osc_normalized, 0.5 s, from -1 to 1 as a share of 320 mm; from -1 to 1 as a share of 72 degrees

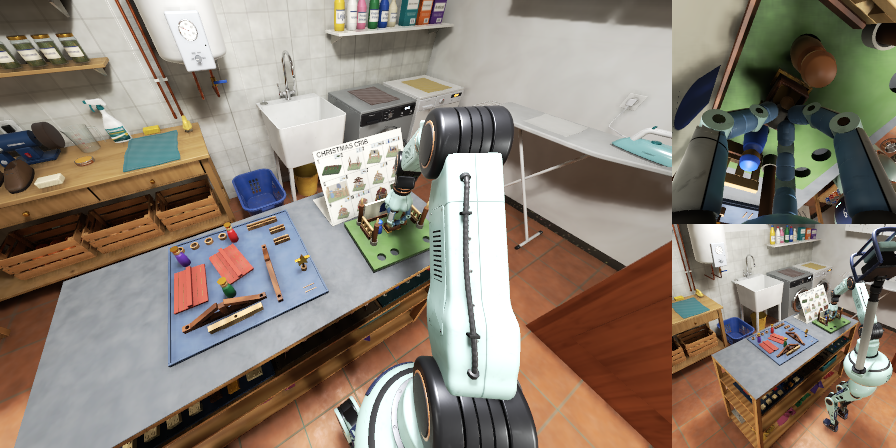R 456 -311 65, 0 -1 -100, -100 9 0, 9, tips 0 -15 146, 9 8 144, -8 7 144. Base. Camera 41 171 684, 60 -33 -73, -48 -87 0

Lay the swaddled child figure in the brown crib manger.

[0.000, 0.000, 0.000, 0.000, 0.000, 0.000, 0.62, 0.000, -0.032, 0.008, 0.031, 0.018, 0.009, -0.030, 0.018, 0.009, 0.000, 0.000, 0.000]
